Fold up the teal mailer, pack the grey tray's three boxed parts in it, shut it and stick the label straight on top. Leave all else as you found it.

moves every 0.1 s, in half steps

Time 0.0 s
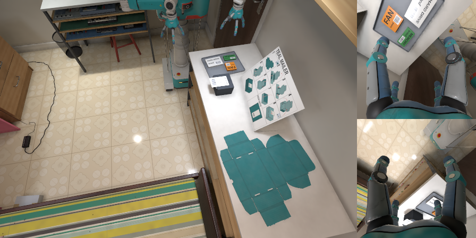C563 R490704513500600500599500511126t500427623i572500623m500572623r428500623e423662536 L588694520500600500401500489126t500573623i573500623m500427623r427500623e631652578

R499498503 L499498503
B500500497
B501500489
B503500477
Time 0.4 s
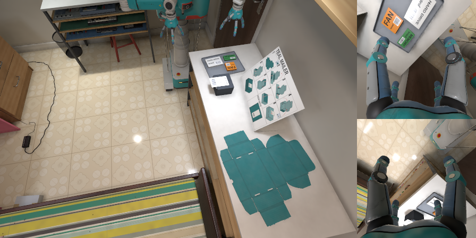C563 R488704513500600500600500509126t500427623i572500623m500572623r428500623e422662537 L587694518500600500400500490126t500573623i573500623m500427623r427500623e630652577

R498496501 L498496501 B505499465
L497496499 B506498455
R497498499 B506496448
L497498499 B507495442
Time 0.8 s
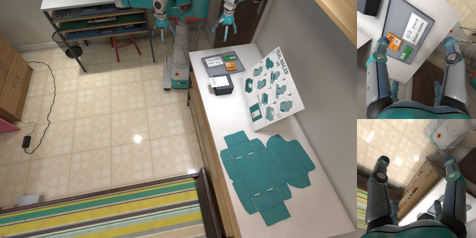C563 R475704514500600500600500497126t500427623i572500623m500572623r428500623e411662547 L573694507500600500400500503126t500573623i573500623m500427623r427500623e623652558

B509492438
B510490435
B511487435
B511485435
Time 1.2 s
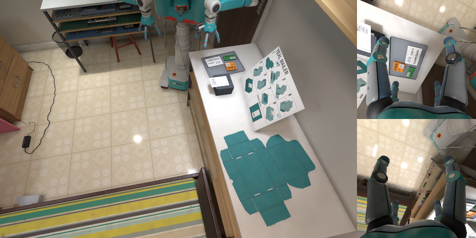C563 R448704521500600500596500471126t500427623i572500623m500572623r428500623e397662566 L541694489500600500404500529126t500573623i573500623m500427623r427500623e606652529

B512481438
B512479440
B513476446
B513474453
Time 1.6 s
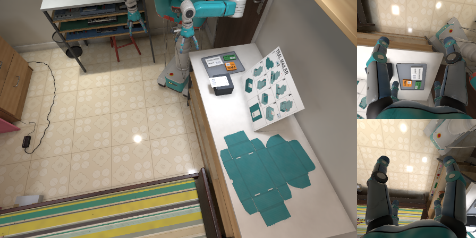C563 R428704531500600500588500452126t500427623i572500623m500572623r428500623e387662588 L513694480500600500412500548126t500573623i573500623m500427623r427500623e581652503

B511471461
B510469469
B509467478
B506465487
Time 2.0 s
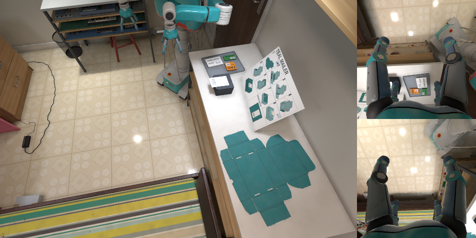C563 R413704540500600500578500438126t500427623i572500623m500572623r428500623e382662604 L488694476500600500422500562126t500573623i573500623m500427623r427500623e560652488

B504464497
B503463502
L505496504
R500498500
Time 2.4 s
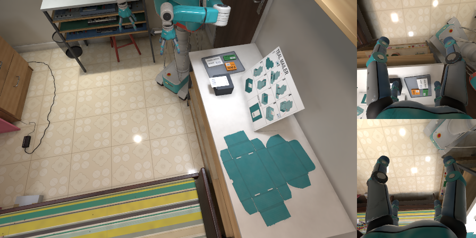C563 R412704539500600500578500438126t500427623i572500623m500572623r428500623e381662604 L487694475500600500422500562126t500573623i573500623m500427623r427500623e558652486

hold
hold
hold
hold
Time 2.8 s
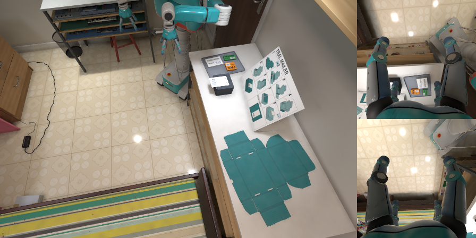C563 R413704539500600500578500438126t500427623i572500623m500572623r428500623e381662603 L488694475500600500421500562126t500573623i573500623m500427623r427500623e559652486

hold
hold
B500500500
B503500499
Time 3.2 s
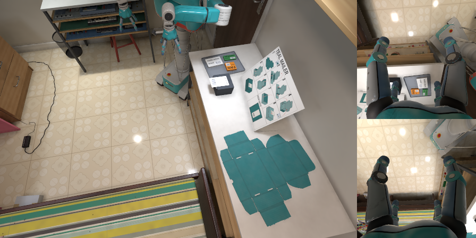C563 R413704539500600500579500438126t500427623i572500623m500572623r428500623e381662603 L488694475500600500421500561126t500573623i573500623m500427623r427500623e559652486

B509500497
B516500496
B522499501
B528499501
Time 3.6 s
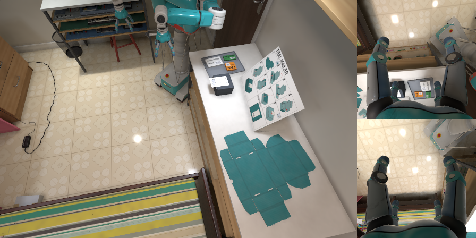C563 R405704536500600500576500435126t500427623i572500623m500572623r428500623e377662602 L478694469500600500424500565126t500573623i573500623m500427623r427500623e551652479

B534499502
B541499503
B547499501
B551499499
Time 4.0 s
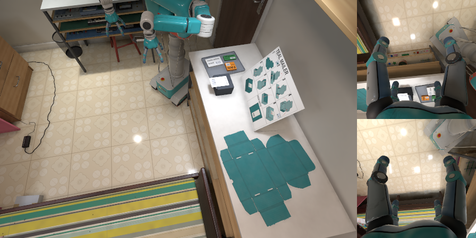C563 R393704527500600500574500432126t500427623i572500623m500572623r428500623e366662594 L463694458500600500426500567126t500573623i573500623m500427623r427500623e535652464

B556498498
B561498497
B564498497
B567498496
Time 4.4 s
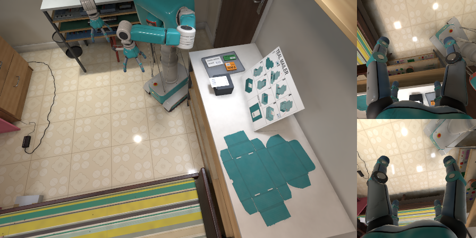C563 R368705512500600500569500428126t500427623i572500623m500572623r428500623e349662582 L434695438500600500431500572126t500573623i573500623m500427623r427500623e510652443

B570498495
B572498496
B573498495
B573498494
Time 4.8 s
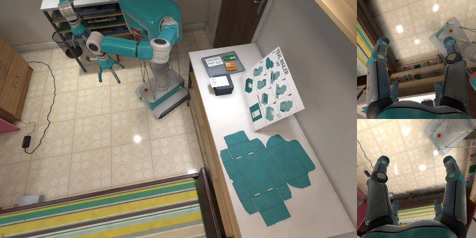C563 R342704497500600500564500423126t500427623i572500623m500572623r428500623e328662568 L403695419500600500435500576126t500573623i573500623m500427623r427500623e479652419

B573498495
B573498495
B571498495
B569498496
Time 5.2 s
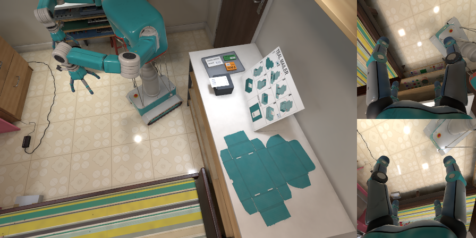C563 R319704486500600500560500420126t500427623i572500623m500572623r428500623e305662556 L375695404500600500440500580126t500573623i573500623m500427623r427500623e447652397

B567498497
B563498497
B559498498
B555497501
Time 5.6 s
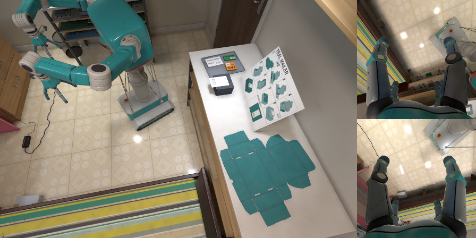C563 R291704475500600500555500416126t500427623i572500623m500572623r428500623e284662546 L342694390500600500445500584126t500573623i573500623m500427623r427500623e416652380

B550497502
B544497505
B538497508
B532497510
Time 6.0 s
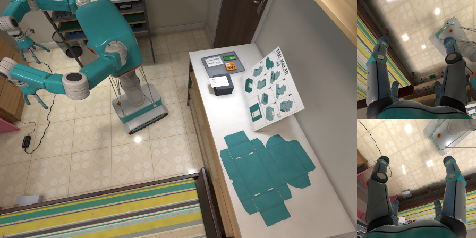C563 R274704469500600500551500414126t500427623i572500623m500572623r428500623e269662540 L322694382500600500449500586126t500573623i573500623m500427623r427500623e394652368

B526497511
B520497512
B513497512
B506497512
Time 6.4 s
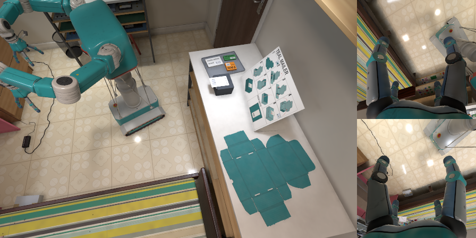C563 R267705464500600500551500414126t500427623i572500623m500572623r428500623e261662536 L315695378500600500448500586126t500573623i573500623m500427623r427500623e385652363

B501497510
B500498509
B502498511
B505499517
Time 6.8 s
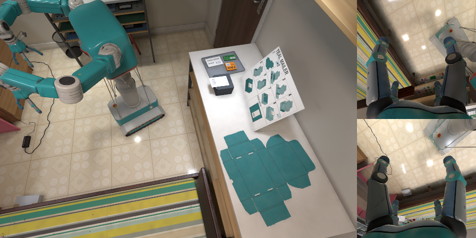C563 R267704461500600500554500416126t500427623i572500623m500572623r428500623e259662532 L317694376500600500446500584126t500573623i573500623m500427623r427500623e388652363

B507499524
B509500530
B512501535
R502498499 L502498499 B514502540
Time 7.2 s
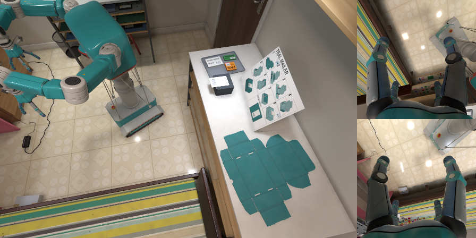C563 R267704450500600500561500420126t500427623i572500623m500572623r428500623e253662522 L324694369500600500439500579126t500573623i573500623m500427623r427500623e394652362

B516504544
B518505547
B520507548
B522509547
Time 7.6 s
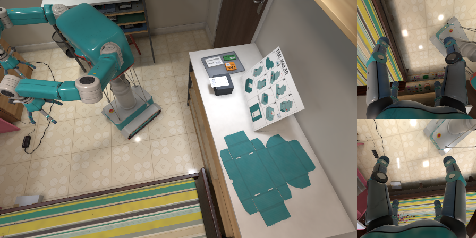C563 R269704427500600500574500432126t500427623i572500623m500572623r428500623e244662497 L340694358500600500426500567126t500573623i573500623m500427623r427500623e409652363

R501498497 L502498499 B524511544
B525513541
B526515544
B528517546
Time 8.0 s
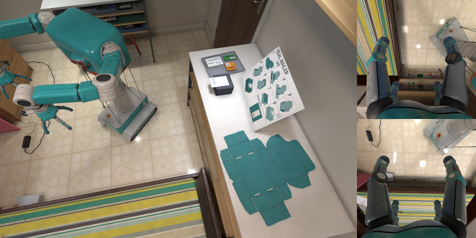C563 R276704401500600500585500448126t500427623i572500623m500572623r428500623e237662465 L358694347500600500415500552126t500573623i573500623m500427623r427500623e425652366

L502498499 B529519549
B531522554
B532524555
B532526557
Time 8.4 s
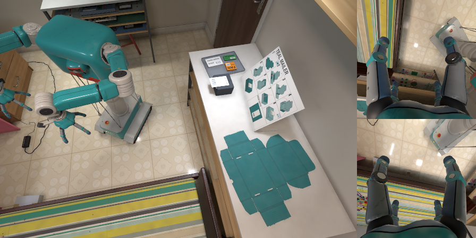C563 R288704372500600500595500468126t500427623i572500623m500572623r428500623e237662427 L381694337500600500405500532126t500573623i573500623m500427623r427500623e442652371

R503498501 L501498502 B533529560
B534531560
B533534562
B533536563
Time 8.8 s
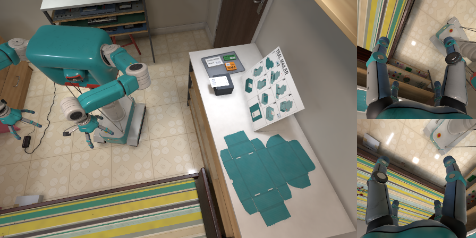C563 R310704344500600500600500493126t500427623i572500623m500572623r428500623e246662384 L408694333500600500400500507126t500573623i573500623m500427623r427500623e458652381

B534539562
L502498499 B534542563
B533544565
B533547563
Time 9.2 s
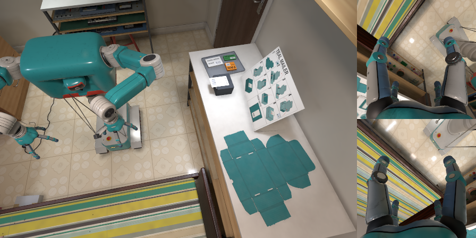C563 R338704320500600500598500518126t500427623i572500623m500572623r428500623e266662344 L436694335500600500402500482126t500573623i573500623m500427623r427500623e472652394

L501498502 B532550561
B532553561
B532555559
B531558556
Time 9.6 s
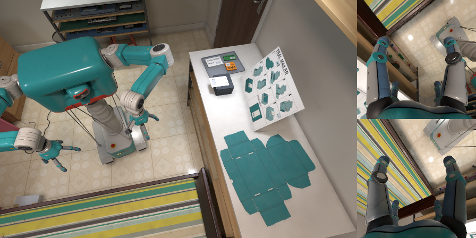C563 R370704306500600500591500542126t500427623i572500623m500572623r428500623e295662310 L461694344500600500409500458126t500573623i573500623m500427623r427500623e482652410

B532561554
R499496503 B534563552
B535565550
B535567549
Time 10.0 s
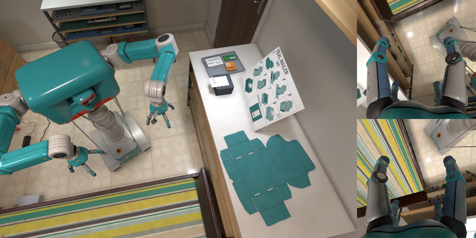C563 R401704300500600500580500561126t500427623i572500623m500572623r428500623e327662288 L481695357500600500421500439126t500573623i573500623m500427623r427500623e487652426

B535569545
B533570541
B531572538
B529574533
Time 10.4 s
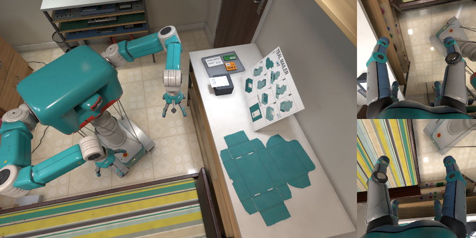C563 R429704298500600500567500574126t500427623i572500623m500572623r428500623e359662272 L497694370500600500433500426126t500573623i573500623m500427623r427500623e490652440

B527575529
B525577525
B522578520
B520580515
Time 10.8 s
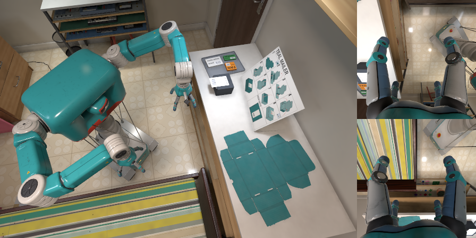C563 R449704300500600500556500583126t500427623i572500623m500572623r428500623e385662265 L508695380500600500444500417126t500573623i573500623m500427623r427500623e491652449

B518581510
B515582506
L498496501 B512583501
B509584495
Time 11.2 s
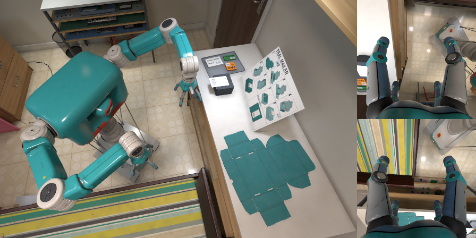C563 R461704302500600500550500587126t500427623i572500623m500572623r428500623e401662262 L513694387500600500451500413126t500573623i573500623m500427623r427500623e491652455

R496496501 L497496499 B506585490
B504585485
hold
hold
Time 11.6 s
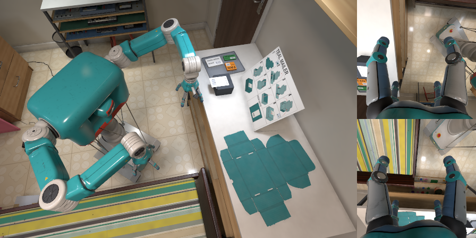C563 R460704299500600500553500585126t500427623i572500623m500572623r428500623e403662261 L515694381500600499447499415126t500573623i573500623m500427623r427500623e493652454

hold
hold
hold
R501498504
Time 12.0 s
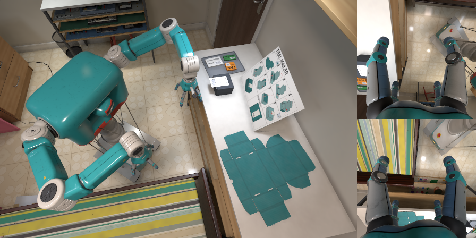C563 R463704304500600500548500588126t500427623i572500623m500572623r428500623e403662262 L514694389500600500452500412126t500573623i573500623m500427623r427500623e492652454

hold
R498500494
hold
hold
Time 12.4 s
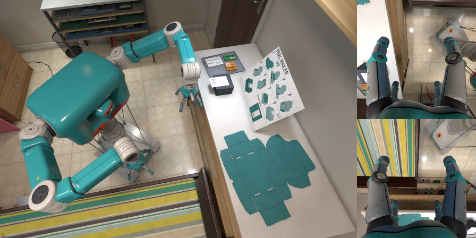C563 R456704297500600500555500583126t500427623i572500623m500572623r428500623e396662261 L513694377500600500445500417126t500573623i573500623m500427623r427500623e497653447

B502499514
B504499522
L502500499 B503499534
R500500500 B500500548
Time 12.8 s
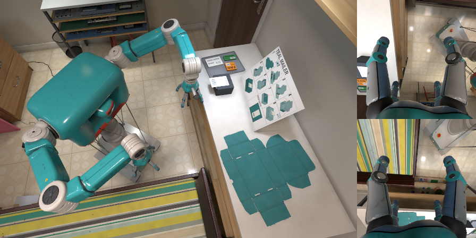C563 R464705302500600500549500587126t500427623i572500623m500572623r428500623e403662261 L515695387500600500452500412126t500573623i573500623m500427623r427500623e493653454

B499502548
B499504558
R502498499 L500498500 B500506568
R503498505 B500508571
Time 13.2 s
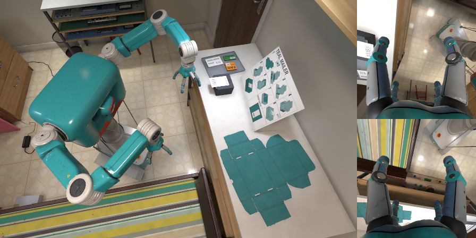C563 R475704316500600500534500594126t500427623i572500623m500572623r428500623e424662266 L512694408500600500466500406126t500573623i573500623m500427623r427500623e479652471

L499498503 B499511568
B498514564
B498517560
B498519553
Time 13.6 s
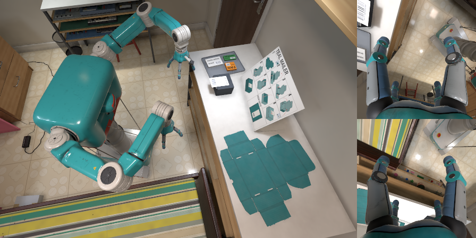C563 R488704338500600500512500599126t500427623i572500623m500572623r428500623e447662276 L503694436500600500488500401126t500573623i573500623m500427623r427500623e459653488

L500498500 B498522541
B498524527
L499496498 B497525514
R497496499 L499496498
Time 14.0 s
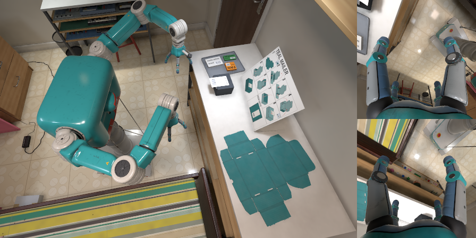C563 R492705344500600500506500600126t500427623i572500623m500572623r428500623e457662282 L501695443500600500495500400126t500573623i573500623m500427623r427500623e450653494

hold
hold
hold
R497498499
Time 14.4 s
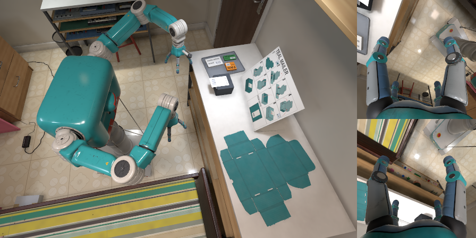C563 R492704344500600500506500600126t500427623i572500623m500572623r428500623e457662282 L501694443500600500495500400126t500573623i573500623m500427623r427500623e450653494

hold
hold
B500500500
B505500505
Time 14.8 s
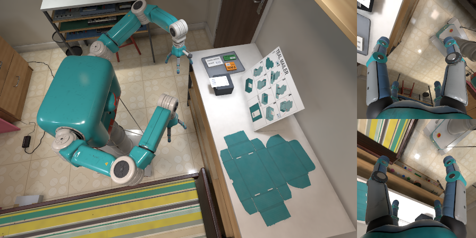C563 R492704343500600500507500600126t500427623i572500623m500572623r428500623e457662281 L502694441500600500493500400126t500573623i573500623m500427623r427500623e451652493

B515500519
L499498506 B529501531
R503498505 B540502528
B544502530
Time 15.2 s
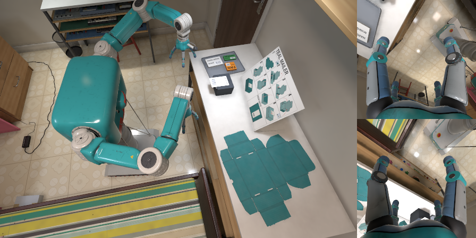C563 R510705357500600500494500600126t500427623i572500623m500572623r428500623e479662289 L508695456500600500506500400126t500573623i573500623m500427623r427500623e452653500

B541503528
B530504514
B515505495
R493494493 L493492493 B510506484
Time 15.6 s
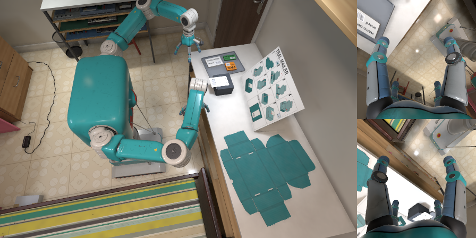C563 R522705364500600500489500599126t500427623i572500623m500572623r428500623e499662297 L515695463500600500511500401126t500573623i573500623m500427623r427500623e455653505

B517505488
B529504486
B541503477
L505500497 B550502470
